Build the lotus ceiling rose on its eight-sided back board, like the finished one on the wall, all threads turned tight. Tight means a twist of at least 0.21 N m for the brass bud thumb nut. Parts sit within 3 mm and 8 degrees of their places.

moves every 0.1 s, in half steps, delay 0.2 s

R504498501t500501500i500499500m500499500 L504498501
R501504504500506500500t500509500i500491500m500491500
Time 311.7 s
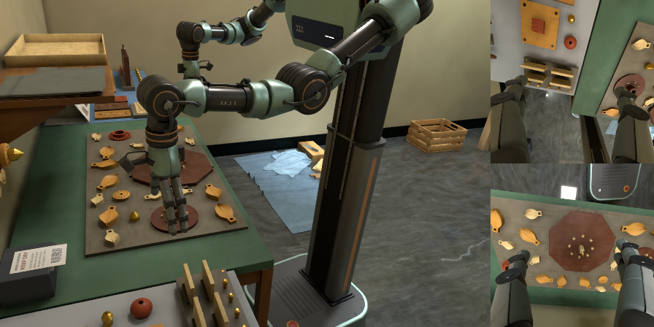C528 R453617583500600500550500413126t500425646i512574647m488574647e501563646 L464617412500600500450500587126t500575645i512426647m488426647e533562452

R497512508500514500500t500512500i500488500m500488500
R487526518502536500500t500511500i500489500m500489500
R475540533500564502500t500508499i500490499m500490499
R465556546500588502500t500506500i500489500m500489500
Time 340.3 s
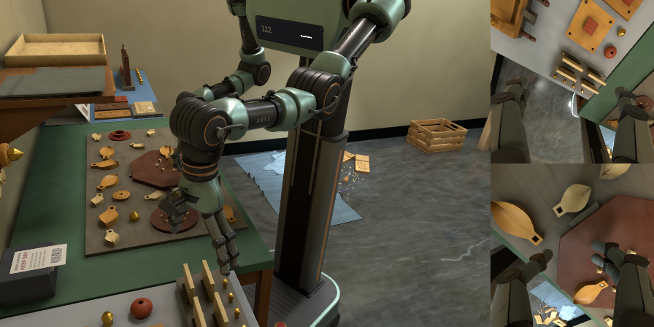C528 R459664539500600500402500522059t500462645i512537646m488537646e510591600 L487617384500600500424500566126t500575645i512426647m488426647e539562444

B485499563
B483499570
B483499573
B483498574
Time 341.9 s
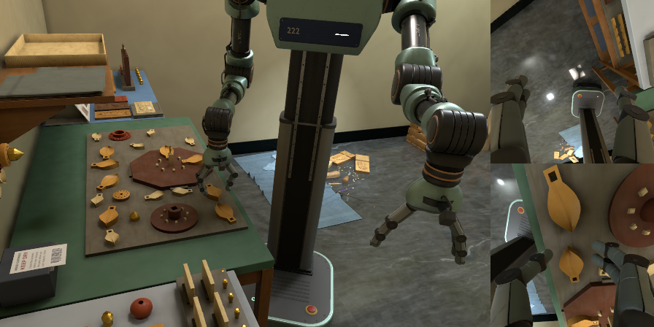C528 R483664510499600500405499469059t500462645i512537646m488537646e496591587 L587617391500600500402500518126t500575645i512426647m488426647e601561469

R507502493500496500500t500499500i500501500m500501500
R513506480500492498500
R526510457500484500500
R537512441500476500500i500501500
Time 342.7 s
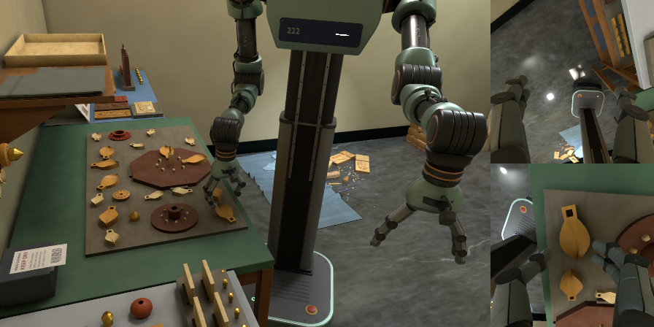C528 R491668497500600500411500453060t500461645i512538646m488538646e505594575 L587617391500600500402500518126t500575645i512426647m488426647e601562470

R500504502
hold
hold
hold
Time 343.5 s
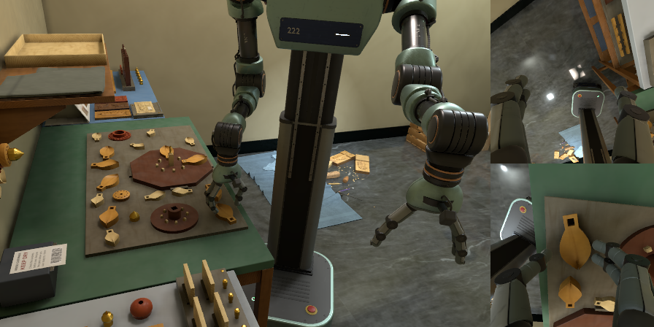C528 R492670496500600500412500452060t500461645i512538646m488538646e506595572 L587617391500600500402500518126t500575645i512426647m488426647e601562470

R497518504
R500512502
R500506500500498500500
hold
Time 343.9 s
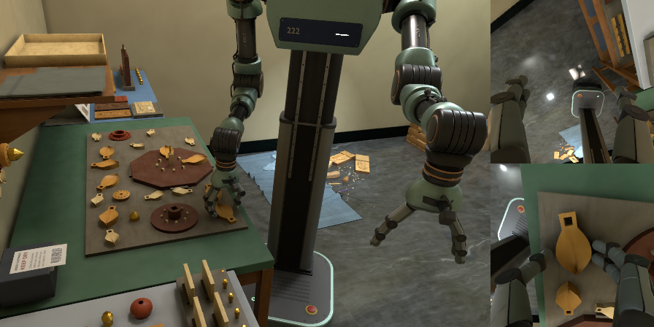C528 R491674496500600500412500452060t500461645i512538646m488538646e505595572 L587617391500600500402500518126t500575645i512426647m488426647e601562470

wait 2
Rt500508500i500492500m500492500
R502498502500500502500t500502500i500499500m500499500
Rt500507499i500494499m500494499
R500498502t500505500i500495500m500495500
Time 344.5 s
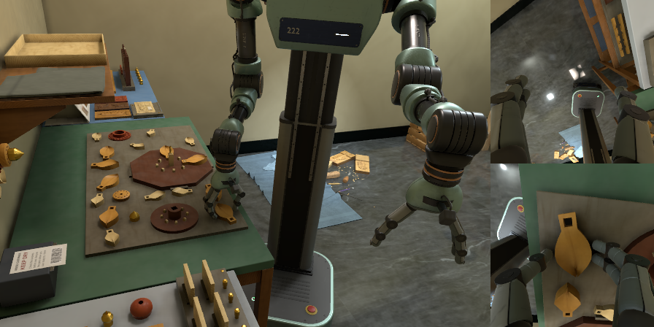C528 R491675496500600500413500451060t500461645i512538646m488538646e504595571 L587617391500600500402500518126t500575645i512426647m488426647e601562470

R500494502i500495500m500495500
R498486502t500502500i500499500m500499500
R493480507500494500500t500509498i500494499m500494499
R484476514500484500500t500516496i500489498m500489498
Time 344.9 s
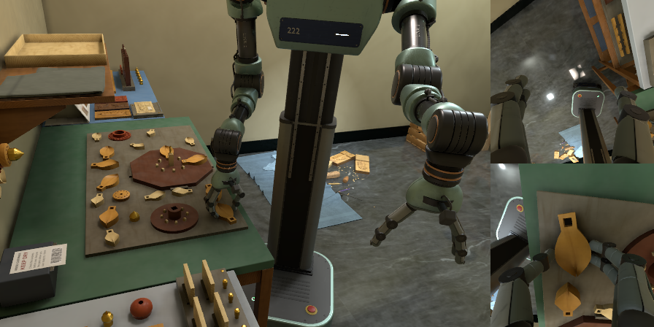C528 R491675496499600500413499451049t500467645i512533646m488532647e505595572 L587617391500600500402500518126t500575645i512426647m488426647e601562470

R459476533500462500500t500517495i500487497m500487497
R432478553500436500500t500518495i500485497m500485497
R412482566500416498500
R401484573500406498500t500517496
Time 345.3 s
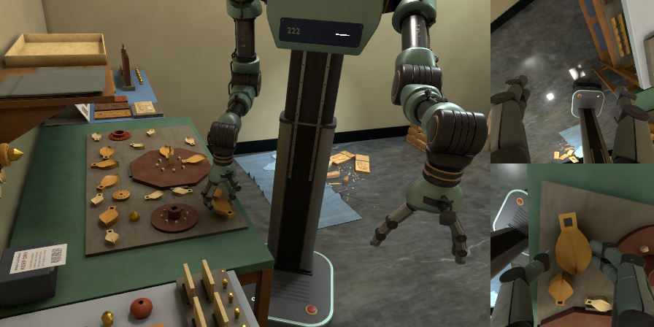C528 R486670499499600500421499439047t500469645i512532646m488532646e500595576 L587617391500600500402500518126t500575645i512426647m488426647e601562470

R394488576500402500500
R399490575500402500500
R399492575502402500500
R396492576502400500500
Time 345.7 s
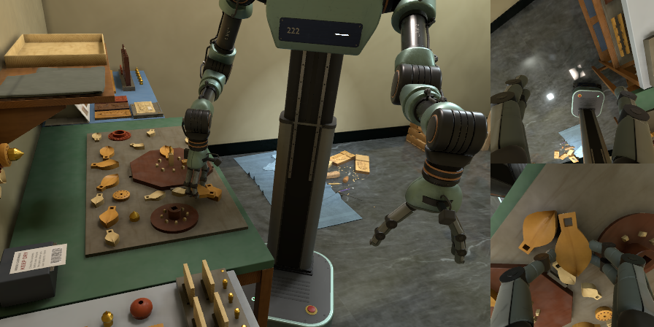C528 R465667514500600500477500403046t500468645i512532646m488532646e473586591 L587617391500600500402500518126t500575645i512426647m488426647e601562470

R398494577500400500500
R401496575500404500500
R412496564500416500500
R430496551500432502500
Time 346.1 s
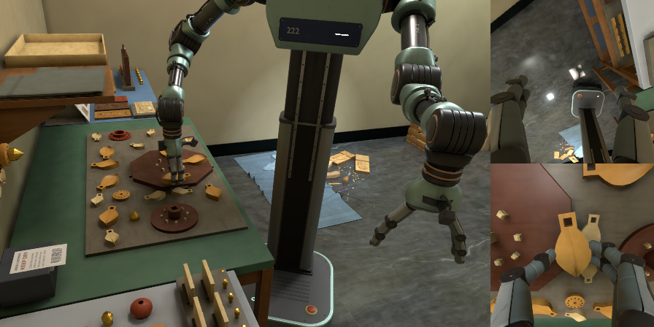C528 R443666531500600500549500413046t500468645i512532646m488532646e444563597 L587617391500600500402500518126t500575645i512426647m488426647e601562470

R459498533500458502500
R484502516500480500500
R497502506
R502502502
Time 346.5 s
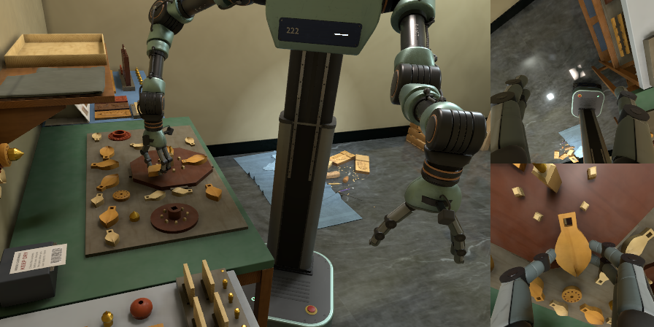C528 R427666542500600500585500447046t500468645i512532646m488531646e432548594 L586617391500600500402500518126t500575645i512426647m488426647e601562470

hold
hold
hold
R500498500
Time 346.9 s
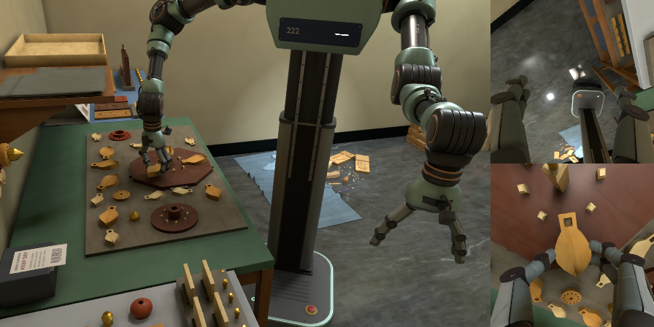C528 R427667542500600500587500450046t500468645i512532646m488531646e433549595 L587617391500600500402500518126t500575645i512426647m488426647e601562470

R498500498500498502500
R498502500
R500506500
R502508500
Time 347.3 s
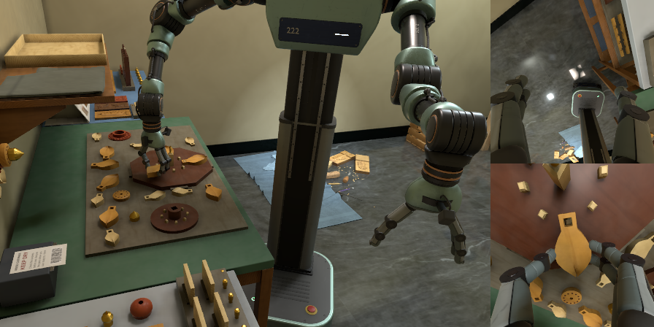C528 R426667542499600500587501450046t500468645i512532646m488531646e433549595 L587617391500600500402500518126t500575645i512426647m488426647e601562470

R502508500
R502508502
R502508502
R504510503
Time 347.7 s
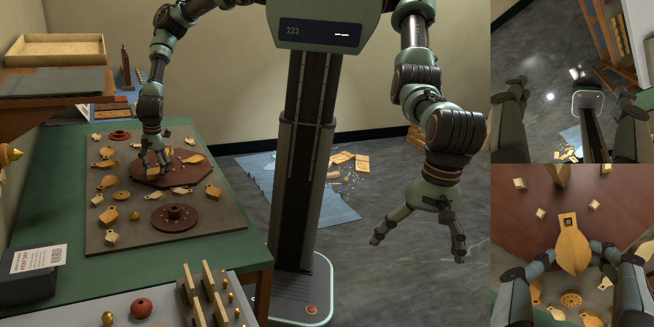C528 R426669542499600500587501451046t500468645i512532646m488531646e435552596 L587617391500600500402500518126t500575645i512426647m488426647e601562470

R502506500
hold
hold
R502498500
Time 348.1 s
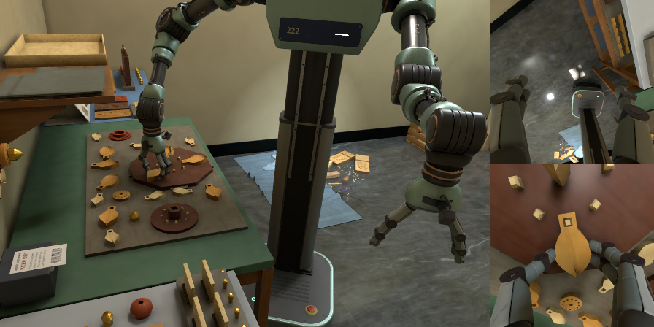C528 R426671542499600500587500451046t500468645i512531646m488531646e437555596 L587617391500600500402500518126t500575645i512426647m488426647e601562470

hold
hold
hold
hold
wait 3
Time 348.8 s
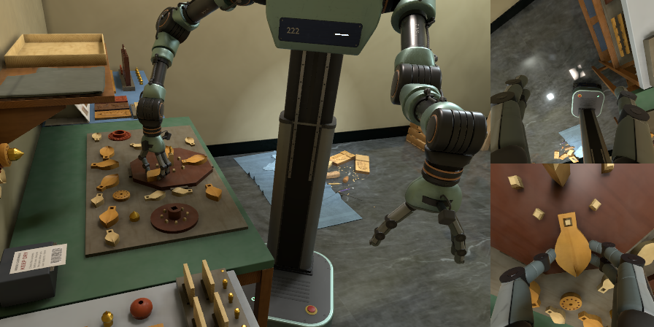C528 R426671541499600500587500451046t500468645i512531646m488531646e437555596 L587617391500600500402500518126t500575645i512426647m488426647e601562470

hold
Rt500511498i500492499m500492499
R502500502500500498500t500502500i500499500m500499500
Rt500499500i500501500m500501500
Rt500498500i500502500m500502500
R500490502t500497500i500503500m500503500
R500478502t500496500i500504500m500504500
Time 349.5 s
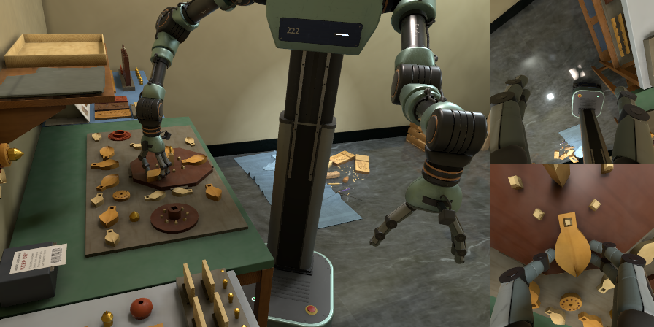C528 R426671542500600500587500451049t500467645i512533646m488532646e437555596 L587617391500600500402500518126t500575645i512426647m488426647e601562470

R502466500
R503462496500498500500
R495472477500492500500
R486488456500488500500t500499500m500501500
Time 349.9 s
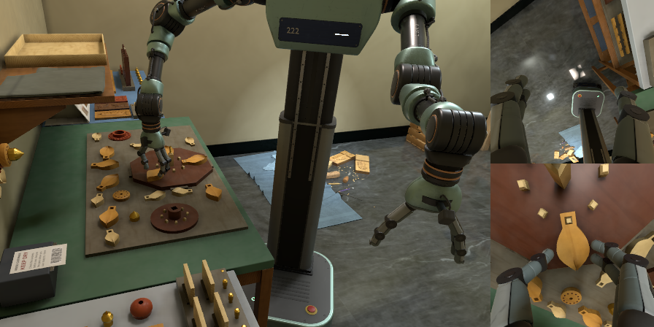C528 R426666541500600500587500451057t500463645i512536646m488536646e433550595 L587617391500600500402500518126t500575645i512426647m488426647e601562470

R474500426500482500500
R467510404500476502500
R465516392500472502500
R465518388500470500500
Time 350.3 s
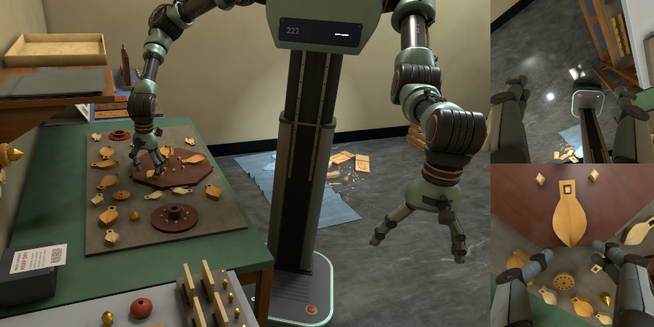C528 R421665529500600500592500461058t500462645i512537646m488537646e433553591 L587617391500600500402500518126t500575645i512426647m488426647e601562470

R464516382500468500500
R462512382500468502500
R462504380498468502500
R465496388498472502500
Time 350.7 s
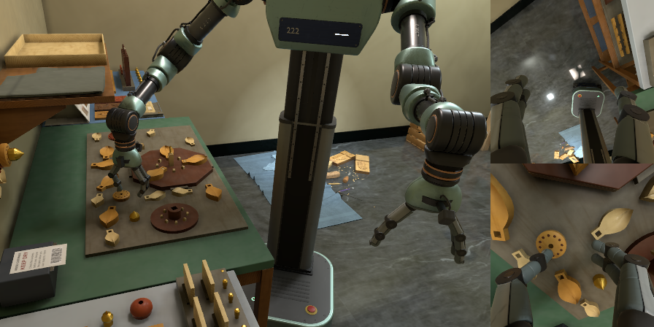C528 R413669504501600501598499482058t500462645i512537646m488537646e443575573 L587617391500600500402500518126t500575645i512426647m488426647e601562470

R472494413500478502500
R482494443500484502500
R490496470500490502500
R497500492
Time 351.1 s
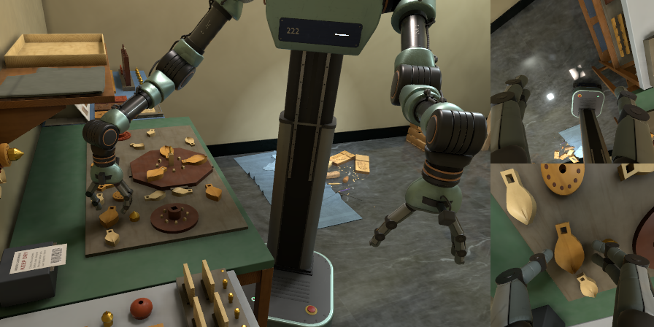C528 R407670482501600501600499502058t500462645i512537646m488537646e447580546 L587617391500600500402500518126t500575645i512426647m488426647e601562470

hold
hold
hold
R502502502500502502500t500499500i500502500m500501500
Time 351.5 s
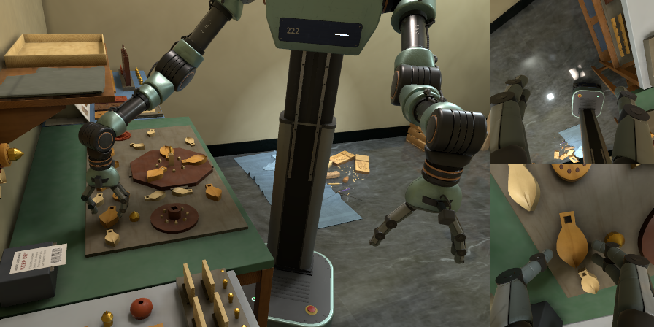C528 R406670480501600500600499505058t500462645i512537646m488537646e448579539 L587617391500600500402500518126t500575645i512426647m488426647e601562470

R502508502
R502516502498502502500
R500518502
R502516502
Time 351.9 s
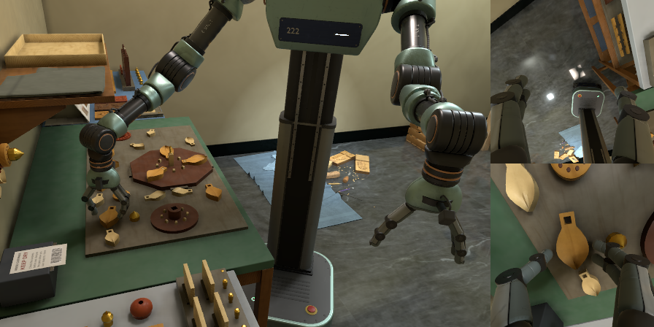C528 R406671480500600500600500504060t500461645i512538646m488538646e449579539 L587617391500600500402500518126t500575645i512426647m488426647e601562470

R502512500
hold
hold
hold
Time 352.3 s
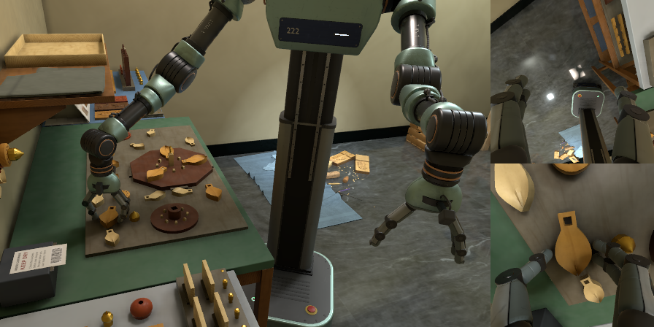C528 R405675480500600499600500503060t500461645i512539646m488538646e450579536 L587617391500600500402500518126t500575645i512426647m488426647e601562470

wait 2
Rt500504500i500496500m500496500
Rt500512500i500488500m500488500
R502498502500500498500i500488500
R502496502t500504500i500497500m500497500
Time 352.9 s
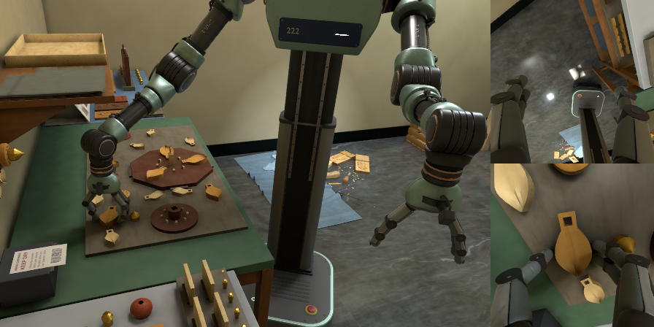C528 R405675480500600499600500503057t500463645i512537646m488536646e450579536 L587617391500600500402500518126t500575645i512426647m488426647e601562470

R502492502t500508498i500495499m500495499
R503486505t500516495i500490497m500490497
R505476509t500516495i500488497m500488497
R507470521500498502500t500518495i500485497m500485497
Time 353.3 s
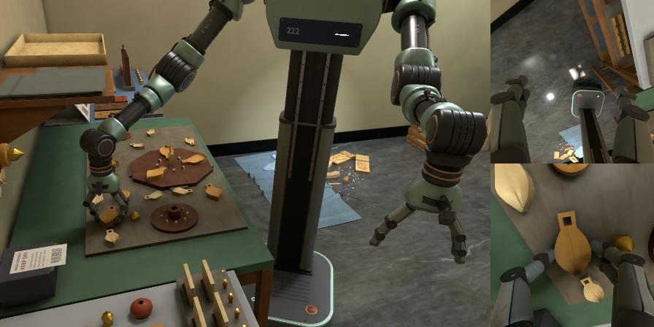C528 R405675480501600500600499503048t500468646i512533647m488532647e449579535 L587617391500600500402500518126t500575645i512426647m488426647e601562470

R515476549500496502500i500484497
R523484580500494500500
R534488602500490498500i500485497
R541484611500490498500
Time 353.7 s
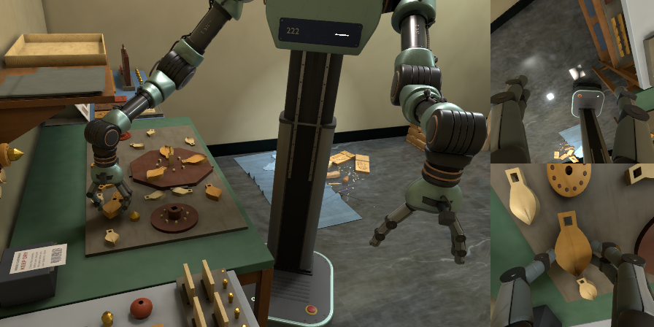C528 R407670487499600500600501505046t500469645i512532646m488531647e448580547 L587617391500600500402500518126t500575645i512426647m488426647e601562470

R551476612500490500500
R560470607500488500500
R569474601500488498500
R577480596500490498500
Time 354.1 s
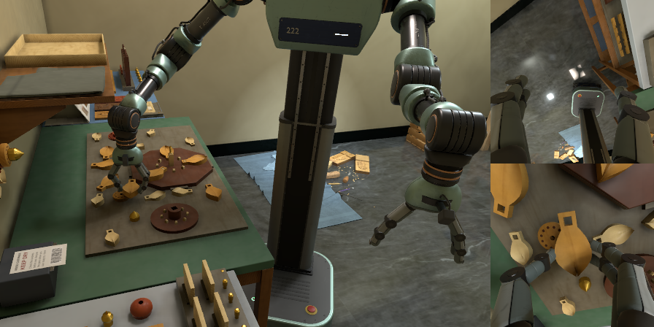C528 R416666511499600500599501513046t500469645i512532646m488531647e442573575 L586617391500600500402500518126t500575645i512426647m488426647e601562470

R585488589500490498500
R585496583500490498500
R577504569500492500500
R567510556500492500500
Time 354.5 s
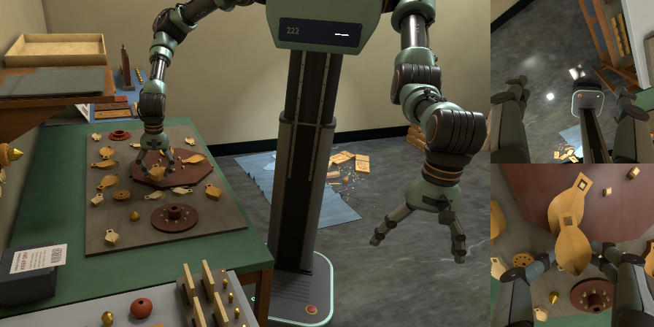C528 R433663531500600500598500521046t500469645i512532646m488531647e436556592 L587617391500600500402500518126t500575645i512426647m488426647e601562470

R542512534
R520512517502498498500
R505510505
R502508502
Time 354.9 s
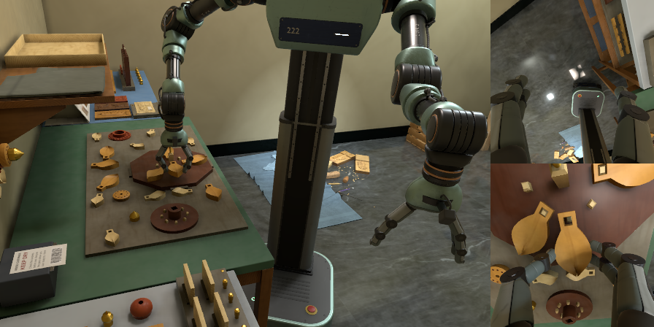C528 R445665541500600500597500525046t500469645i512532646m488531647e441555601 L587617391500600500402500518126t500575645i512426647m488426647e601562470

R500502500
hold
hold
R502498502
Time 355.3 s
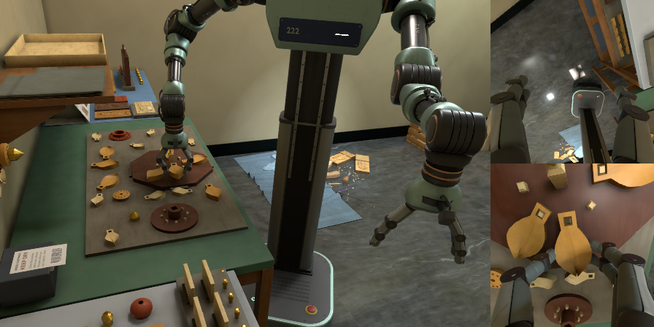C528 R445667541500600501597499525046t500469645i512532646m488531647e443557602 L587617391500600500402500518126t500575645i512426647m488426647e601561469

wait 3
R502502500498500502500
R502506498498498502500
R502506500
R500506502
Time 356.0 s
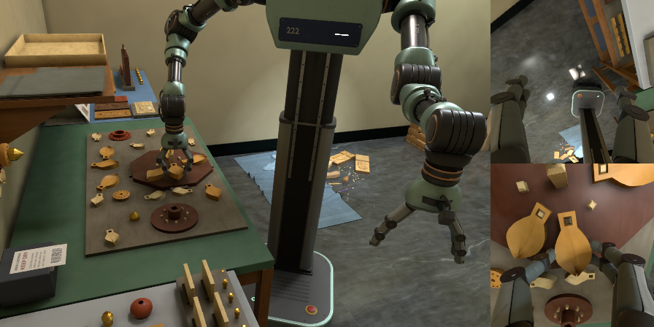C528 R445667541500600500597500525046t500469645i512532646m488531647e443557602 L587617391500600500402500518126t500575645i512426647m488426647e601562470

R500510502
R502510500
R502510500
R502510502
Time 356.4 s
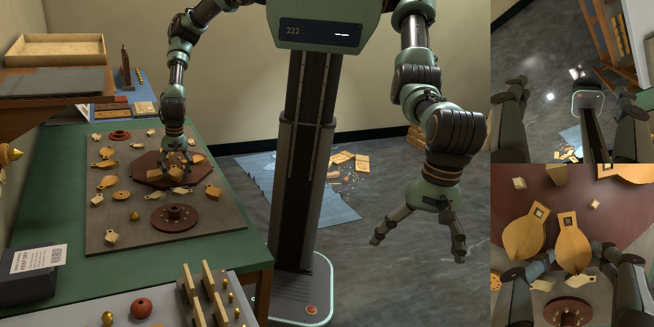C528 R445670540500600500597500526046t500469645i512532646m488531647e446560602 L587617391500600500402500518126t500575645i512426647m488426647e601562470

hold
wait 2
Rt500511498i500491498m500491498
R502500502t500502500i500498500m500498500
Rt500499500i500501500m500501500
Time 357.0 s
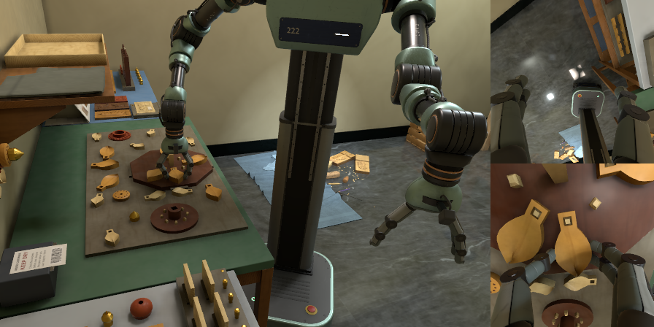C528 R445671540500600500597500526046t500469645i512532646m488531647e448562602 L587617391500600500402500518126t500575645i512426647m488426647e601562470

R504498503t500498500i500503500m500503500
R502490502t500497500i500504500m500504500
R502480502t500496500i500505500m500506500
R502466500t500496500i500503500m500504500
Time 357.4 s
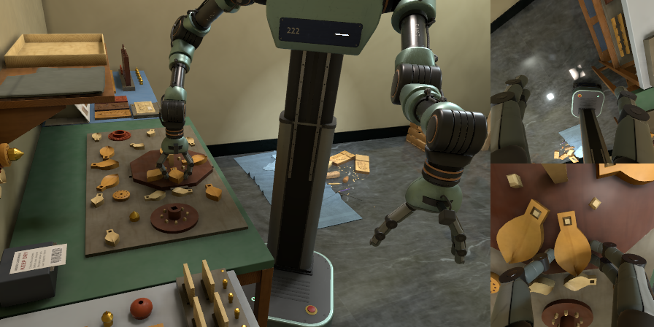C528 R445671541500600500597500526050t500466645i512534646m488532647e448562602 L587617391500600500402500518126t500575645i512426647m488426647e601562469

R506458499
R526466489500498500500
R548480476
R574496464500496500500
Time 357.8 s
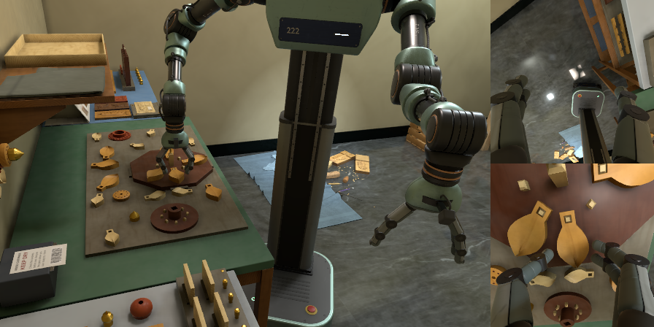C528 R446665540500600500597500526058t500462645i512537646m488537647e442555601 L587617391500600500402500518126t500575645i512426647m488426647e601562469

R593504455500494500500
R604510448500494500500
R605514446500494502500
R589518454500494500500
